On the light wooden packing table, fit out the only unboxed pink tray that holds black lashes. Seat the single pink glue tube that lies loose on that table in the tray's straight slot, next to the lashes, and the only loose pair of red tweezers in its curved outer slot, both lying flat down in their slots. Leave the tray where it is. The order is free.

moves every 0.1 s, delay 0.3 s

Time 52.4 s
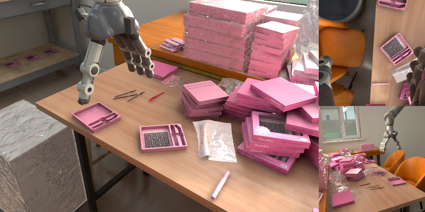C532 R469573395500600500562500579153t500408676i530590678m500590678r470590678e399443361

hold
Ri500503499r500503499
Ri500513494r500513494
Ri500520490r500520490
Ri500528483r500528483
Ri500521485r500521485
Ri500511491r500511491
Ri500505496r500505496
Ri500503497r500503497
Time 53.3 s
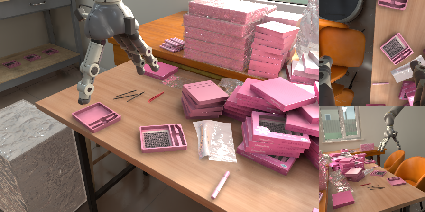C532 R469573395500600500562500579153t500407676i530616665m500590678r470616665e399443361

Rt500501500i500507494m500499500r500507494
R501501503500498500500t500509500m500491500
R502502508500496500500t500512500m500488500
R504503514500493500500t500511499m500489499
R505505518500490500500t500509499m500490499
R506507523501487500500t500507500m500489500
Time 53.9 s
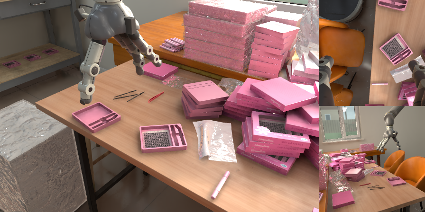C532 R470574396500600500559500581143t500415677i530624658m500581679r470624658e400443361

R507507527501485499500t500507500m500488500
R507508528501484499500t500507500m500488500
R508509529501484499500t500507500m500488500
R508509528501484500500t500508500m500488500
R508509528501484500500t500508499m500488500
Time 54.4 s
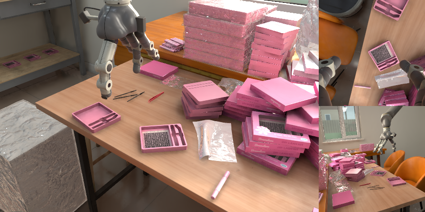C532 R473577408500600501540499592117t500426676i530625657m500566678r470625657e406447363

R507509528501485499500t500509500m500488497
R507509528501485499500t500509500m500488492
R508510528501484499500t500510500m500487486
R508510528501484500500t500510500m500488486
R508510527500485500500t500510500m500489490
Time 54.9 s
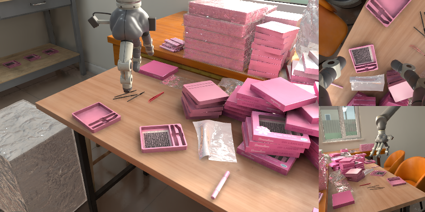C532 R477582425500600502508498600083t500438676i530625657m500544675r470625657e418456370

R507511527501485499500t500510496m500490495
R507511528501485499500t500512490m500491499
R508511528501485500500t500512486m500488500
R508512527501485500500t500512485m500495500
R507513526501485499500t500510490m500495500
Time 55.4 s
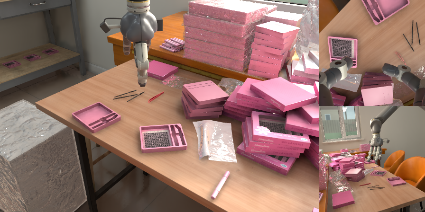C532 R482588440499600503478497597050t500454672i530625657m500527660r470625657e427466377

R507513526501485499500t500508495m500497500
R507513527501485500500t500506499
R508515526501486500500t500505501
R507516525501486500500t500507501
R506516525501486499500
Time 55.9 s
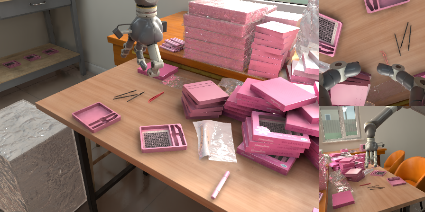C532 R486595455498600503450496587026t500470657i530625657m500518660r470625657e434478385

R507517524501487499500t500505500
R506520523501488500500t500505500
R506522520500489500500t500500499m500499499
R504522516500491500500t500501499i500498502m500496498r500498502
R503520512501494499500t500502500i500499500m500501500r500499500
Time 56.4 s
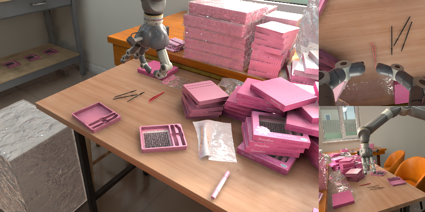C532 R490605469496600503430495571018t500477658i530625657m500518660r470625657e438493396

R502516506501496499500t500502499m500498499
R501512503t500502500i500502498m500502501r500502498
R500507501i500503497r500503497
Ri500503497r500503497
Ri500505496r500505496
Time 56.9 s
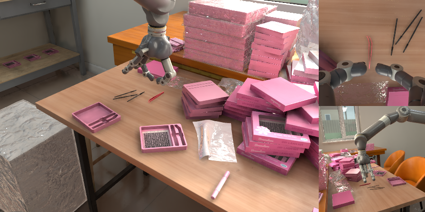C532 R491615474496600503422495563014t500479657i530620661m500516659r470620661e439503401

R500499500i500503497r500503497
hold
R500509500i500505496r500505496
R501524500500501500500i500503497r500503497
R502530501
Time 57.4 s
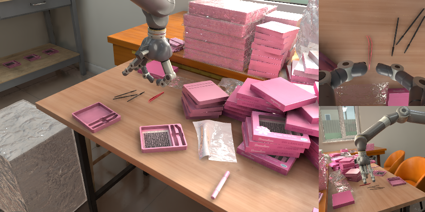C532 R491616475496600503423495563015t500480657i530620661m500518660r470620661e439504402

R501526501i500505496r500505496
R500517500i500505496r500505496
R499511499
R500505500i500503497r500503497
R500501500
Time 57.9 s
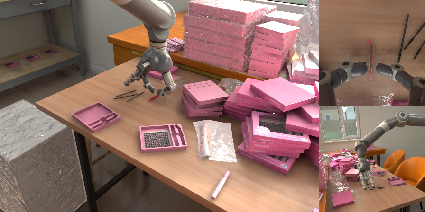C532 R492628475496600503423495564015t500480657i530622660m500518660r470622660e440513404

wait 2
Rt500501500m500499500
R500500500t500505500m500495500
hold
Rt500504500m500495500
Rt500504500m500495500
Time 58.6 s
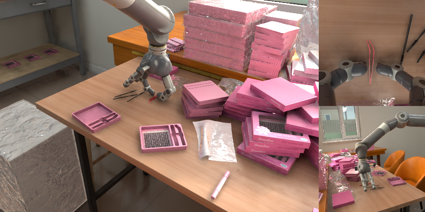C532 R492630475496600503423495564014t500480657i530625657m500517660r470625657e441514404

Rm500495500
Rt500504500m500495500
Rt500504500
Rt500500499i500499501m500499499r500499501
Rt500501498i500495505m500496497r500495505
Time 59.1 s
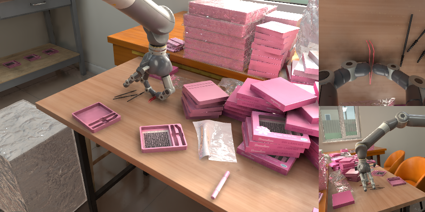C532 R492630475496600503423495564001t500486658i530625657m500510660r470625657e441514404

Ri500493506m500495496r500493506
Rt500503498i500493506m500495497r500493506
Rt500503499i500492506m500495498r500492506
R500497500i500492506r500492506
R500493500i500492506r500492506
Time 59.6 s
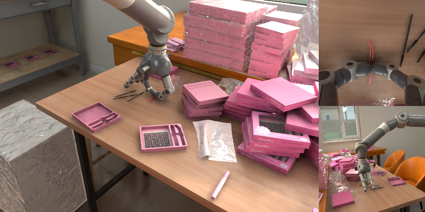C532 R492630475496600503423495564000t500486657i530620661m500508660r470620661e441514404

R500490499i500492505r500492505
R500488499
R499487500
R499486500i500496502r500496502
R500489500
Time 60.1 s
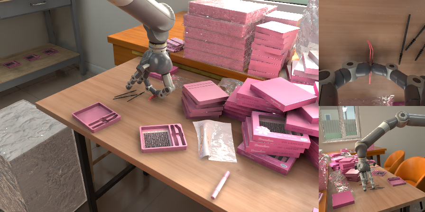C532 R492627475496600503423495564000t500486658i530609669m500508660r470609669e440512404

R500495499i500495502r500496502
Ri500496502r500496502
R500500500
hold
R500494499500501500500
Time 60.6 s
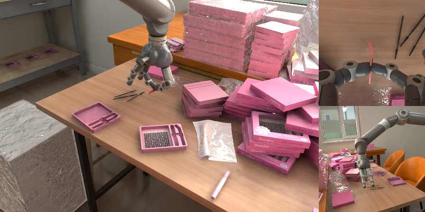C532 R492622475496600503423495564000t500486658i530602673m500508660r470603672e440508403

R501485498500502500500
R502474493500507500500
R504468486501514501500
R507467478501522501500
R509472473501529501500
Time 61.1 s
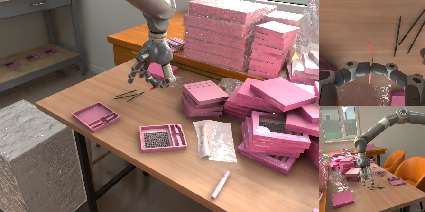C532 R492617474496600503425495566000t500486658i530600674m500508660r470600674e440506402

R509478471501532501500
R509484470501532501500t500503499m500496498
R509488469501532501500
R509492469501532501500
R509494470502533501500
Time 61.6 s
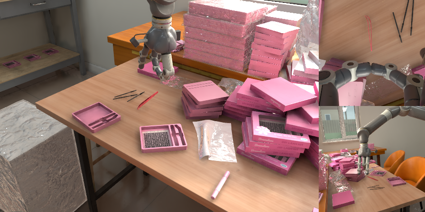C532 R496603461498600507466493594000t500487658i530600674m500507660r470600674e438491392

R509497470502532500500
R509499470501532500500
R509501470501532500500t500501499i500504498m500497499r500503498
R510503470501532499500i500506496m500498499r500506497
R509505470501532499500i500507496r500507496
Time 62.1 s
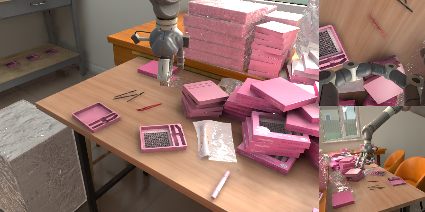C532 R502599443503599510533489594000t500488658i530600674m500507660r470600674e435479381

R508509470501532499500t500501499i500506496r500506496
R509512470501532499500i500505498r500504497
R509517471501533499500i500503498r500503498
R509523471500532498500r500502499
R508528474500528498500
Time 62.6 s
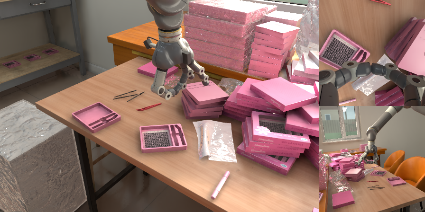C532 R507603428510599508578487562000t500487658i530607669m500507660r470607670e433475379

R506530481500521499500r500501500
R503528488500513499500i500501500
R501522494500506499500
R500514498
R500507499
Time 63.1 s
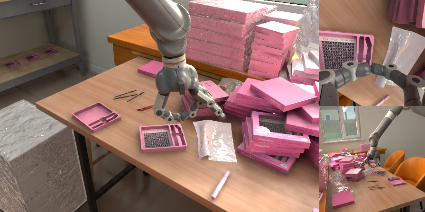C532 R511618414515599503598485514000t500487657i530610668m500507660r470611668e436481383

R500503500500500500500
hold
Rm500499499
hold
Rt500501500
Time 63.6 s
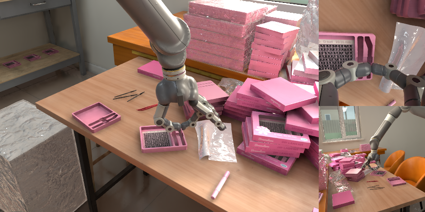C532 R512622413515599502598485512000t500487657i530610668m500507660r470611668e438483384

R499494500t500499500i500502499m500500499r500502499
R499485502500501500500t500496500i500507495m500505500r500507495
R496476507500502500500t500493500i500512491m500510500r500512491
R492470513499504501500t500493500i500511491m500510500r500510491
R487468523499506503500i500508493r500508493
R482470533500508504500
R479475540500510504500t500500501m500500501
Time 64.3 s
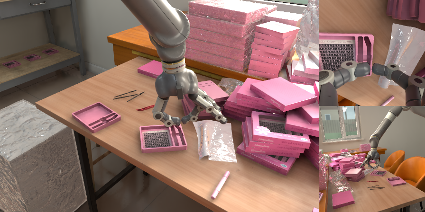C532 R511616415515599502598484511005t500484658i530617664m500512660r470617664e435479384

R476480544499512505500e487496522
R475486546500512505500t500501500
R476492546500512505500
R475497547501512505500
R474500547501512504500
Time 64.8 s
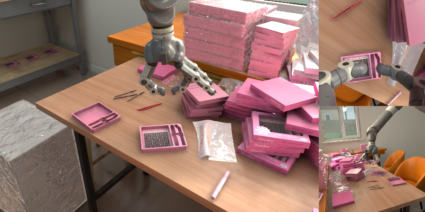C532 R499601436508600499599492491015t500480658i530625657m500518660r470625657e425473396

R475504546501512504500
R475509546501512505500
R476516544502511504500
R477521542502510503500
R481525535502509503500
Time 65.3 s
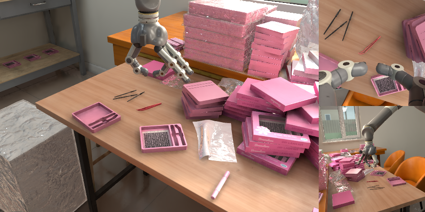C532 R485600461500600500595500468015t500480658i530625657m500518660r470625656e421479410

R486529525502507502500
R492527514502504501500
R497520506
R499512501
R500505500501500500500
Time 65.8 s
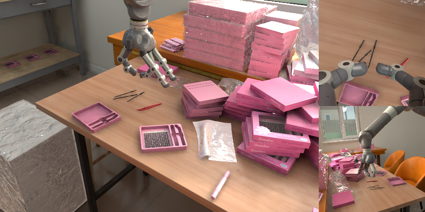C532 R475612479494600502588506453014t500480658i530625657m500518660r470625656e421489419

hold
hold
R496503502501500502500
R494506504502500504500
R494507504502500504500
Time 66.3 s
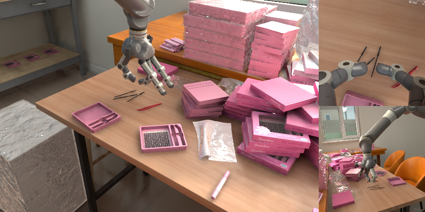C532 R474618481494600503588507452014t500480658i530625657m500518660r470625657e422493420

R495506503502500503500
R496508502
R498511500
R499510500
R500507500
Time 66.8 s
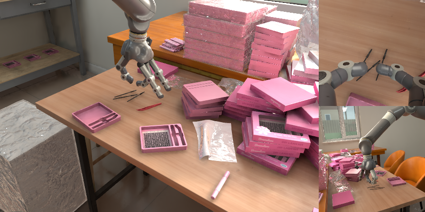C532 R472621483489599506587513453014t500480658i530625657m500518660r470625657e424496420

R500504500
hold
R500501499
hold
R501500498
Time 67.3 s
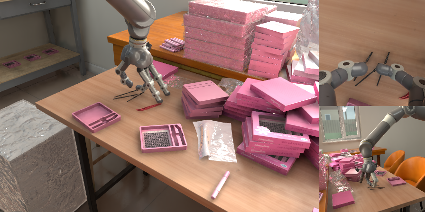C532 R471626483488599506587513453014t500480658i530625657m500518660r470625657e425499421

R501500498
R501501498
R501501498
R501501497
R501500497
